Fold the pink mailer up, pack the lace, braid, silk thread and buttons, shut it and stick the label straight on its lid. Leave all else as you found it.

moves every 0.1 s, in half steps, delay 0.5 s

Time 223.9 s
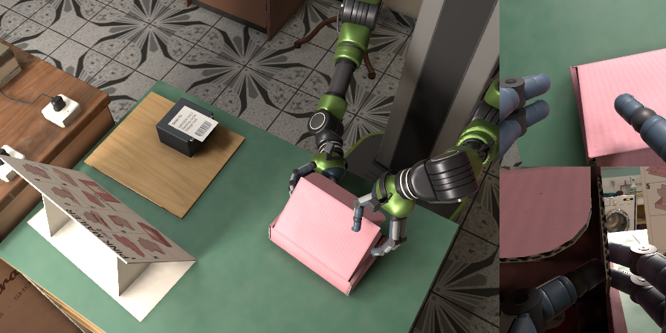C556 R524772410443493418418500557000t500510640i512525646m488525645e569741539 L551748373467588467444509583050t500534645i512467647m488467646e631738436

hold
L508510510
L516522518
L522528523
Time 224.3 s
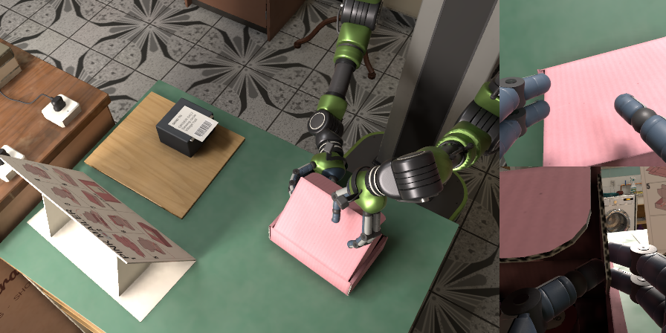C556 R524772410443493418418500557000t500509640i512525646m488525645e569741539 L543749377472593475449508586050t500534645i512467647m488467646e622734431

L522528523
L519524522
L516522518
hold
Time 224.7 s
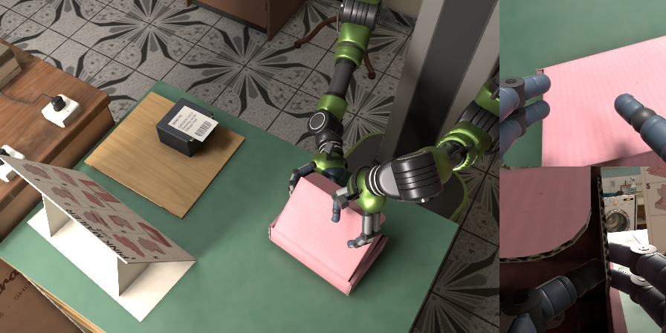C556 R524772410443493418418500557000t500509640i512525646m488525645e569741539 L543750378472593475449507586050t500534645i512467647m488467646e622734432

L507508508
Lt500501501
hold
L505506504499500497500
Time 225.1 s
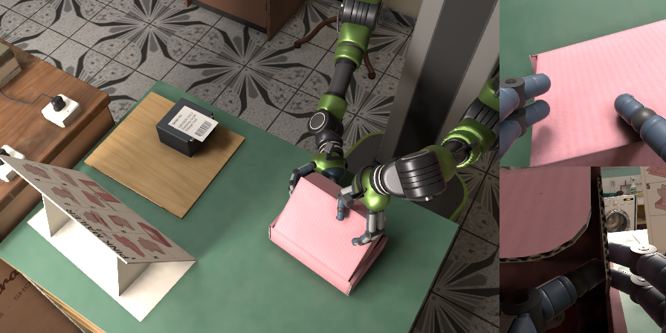C556 R524772410443493418418500557000t500509640i512525646m488525645e569741539 L547755381472593475449507586050t500534645i512467647m488467646e626736436

hold
L503506503t500502501
hold
Rt500505497i500495499m500494499
Rt500499500i500499500m500499500
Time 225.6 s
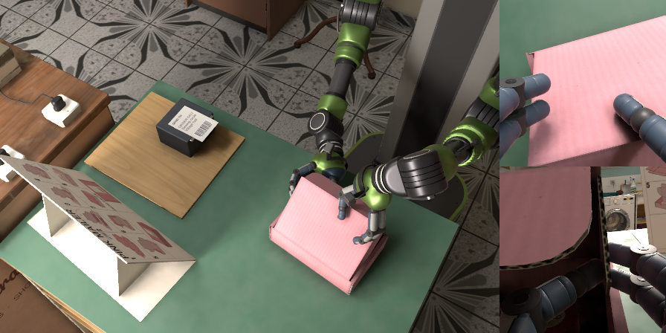C556 R524772410443493418418500557000t500509640i512524645m488525645e569741539 L547755382471593475449507586049t500533645i512467647m488467646e628737437

Rt500498500i500501500m500501500 Lt500503500
Rt500498500i500503500m500503500
Rt500497500i500504500m500504500
Rt500485502i500508500m500508500
Rt500467505i500516501m500516501
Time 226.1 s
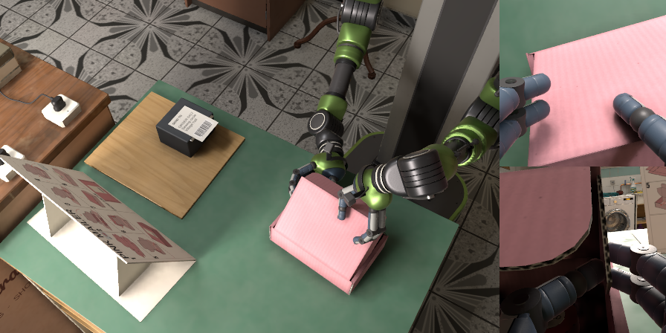C556 R524772410443493418418500557000t500509640i512524645m488525645e569741539 L547755382471593475448507585049t500533646i512467647m488467646e628737437

Rm500515501
Rt500475502i500508500m500508500
Ri500501500m500500499 Lt500503500
Rt500492500i500496500m500496500
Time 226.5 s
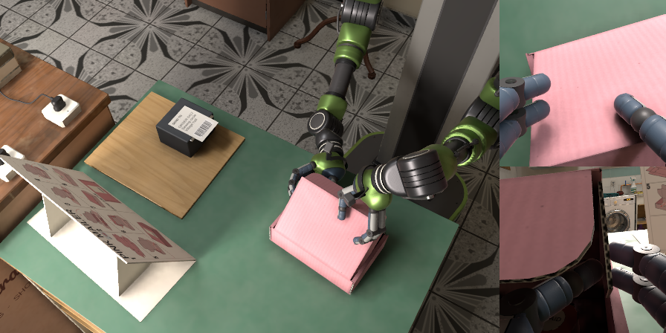C556 R524772410443493418418500557004t500506640i512527646m488528646e569741539 L547756382472593475448507585050t500534645i512467647m488467646e628737437

Ri500494500m500494500
Ri500493500m500494500
Ri500494500m500494500 Lt500502501
hold
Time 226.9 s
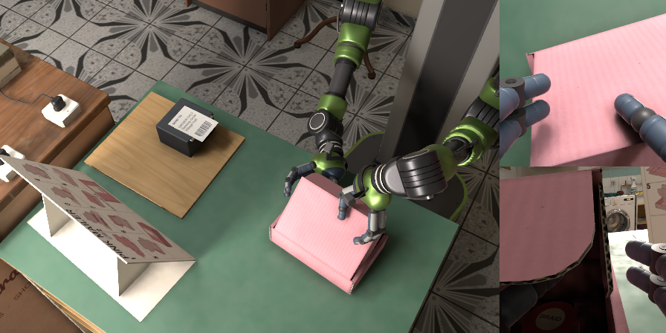C556 R524772410443493418418500557051t500474645i512542647m488543647e569741539 L547756382472593475449508585050t500534645i512467647m488467646e628737437

Ri500498500
R499498506
R495496511503500499500
R498494523
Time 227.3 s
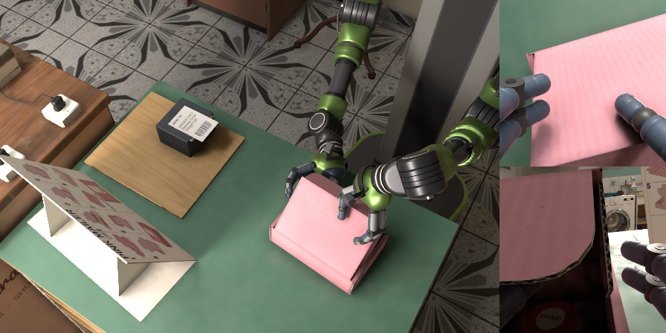C556 R524772410443493418418500557053t500466645i512537647m488537646e569741539 L547756382472593475449508585050t500534645i512467647m488467646e628737437

R512496536
R526498545 Lt500502500
R535498549
R529496557503500497500
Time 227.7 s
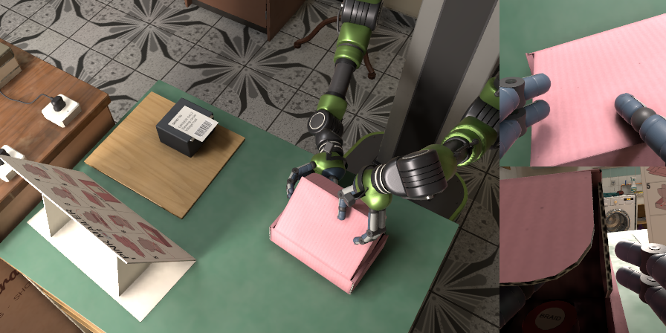C556 R524772410443493418418500557050t500466645i512533647m488534646e569741539 L547756382472593475449508585050t500534646i512467647m488467646e628737437

R511488569510498493500
R484476578518494489500
R458466584525490483500
R452470573525492483500 L506506507
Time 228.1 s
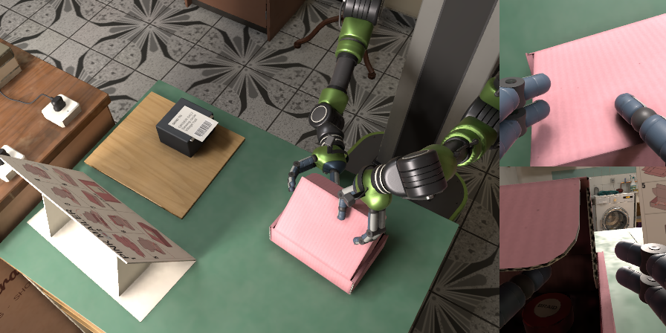C556 R525772415443494418418500557050t500466645i512533647m488534646e571740544 L547756382472593475449508585050t500534646i512467647m488467646e628737437

R463484549521496488500 L511518514t500501500
L517530521
L521536522
R501498503500500500500 L521540522
